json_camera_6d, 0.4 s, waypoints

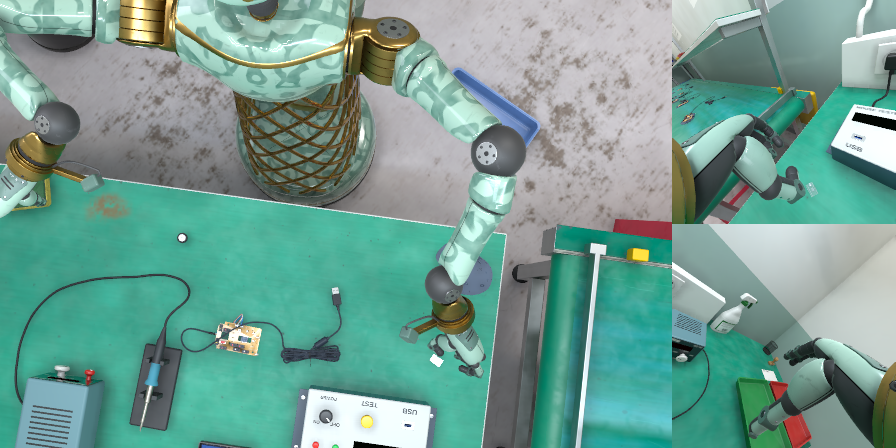R -477 -7 1022, -30 36 89, -70 55 -46, 81, tips 13 -10 103, 18 89 104, 3 90 105. L 190 230 1166, -24 44 87, -82 -57 6, 19, tips 13 -17 91, 14 -61 92, 5 -37 62. Camera 2066, -1 -10 -99
{"right": {"position": [-0.477, -0.007, 1.022], "rotation": [0.648, 0.757, -0.086, -0.701, 0.547, -0.457], "gripper": 0.081, "thumb": [0.013, -0.010, 0.103], "index": [0.018, 0.089, 0.104], "middle": [0.003, 0.090, 0.105]}, "left": {"position": [0.190, 0.230, 1.166], "rotation": [-0.521, 0.694, -0.496, -0.819, -0.570, 0.063], "gripper": 0.019, "thumb": [0.013, -0.017, 0.091], "index": [0.014, -0.061, 0.092], "middle": [0.005, -0.037, 0.062]}}

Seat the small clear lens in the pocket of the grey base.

{"right": {"position": [-0.476, 0.004, 1.115], "rotation": [0.648, 0.757, -0.086, -0.701, 0.548, -0.457], "gripper": 0.081, "thumb": [0.013, -0.010, 0.103], "index": [0.018, 0.089, 0.104], "middle": [0.003, 0.090, 0.105]}, "left": {"position": [0.191, 0.240, 1.259], "rotation": [-0.521, 0.694, -0.496, -0.819, -0.570, 0.063], "gripper": 0.020, "thumb": [0.013, -0.017, 0.091], "index": [0.013, -0.062, 0.092], "middle": [0.005, -0.037, 0.062]}}
